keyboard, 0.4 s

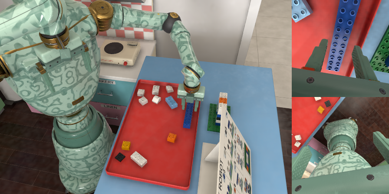R -244 490 553, 0 100 0, -74 0 -67, 110. L 143 906 779, 0 100 -1, 97 0 -24, 44. Base. Camera 964, -4 73 69, 100 6 0

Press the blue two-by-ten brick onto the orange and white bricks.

L> a1 f14 w1
